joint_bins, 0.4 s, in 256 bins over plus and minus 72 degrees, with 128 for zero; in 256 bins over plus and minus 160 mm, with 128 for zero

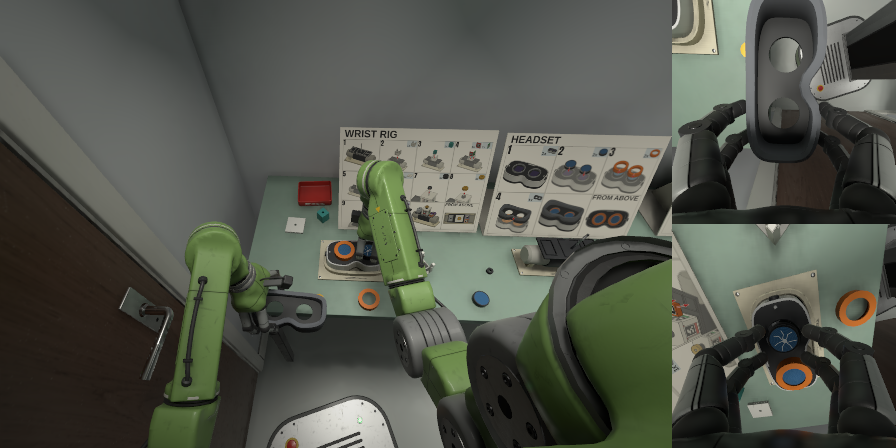R joints 5 -10 50 70 124 143 -30, 485 -234 80, -1 0 -100, -86 52 1, 40, tips 19 -28 146, 18 28 146, -18 28 147, -18 -28 147. L joints -19 -40 82 67 64 -139 56, 381 45 119, -6 -16 -98, -94 33 0, 75, tips 19 44 146, 18 -46 146, -18 -42 146, -18 41 146. Torso joints 746. Base. Head -17 54. Camera 102 -22 783, 56 -17 -81, -30 -95 0

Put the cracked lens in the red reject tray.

128 129 127 128 129 127 128 81 128 128 128 128 128 128 128 128 128 128 128 128 128 128 128 128 128 128 128 121 128 128 128 128 128 128 128 128 128 128 128 128 128 128 128 128 128 128
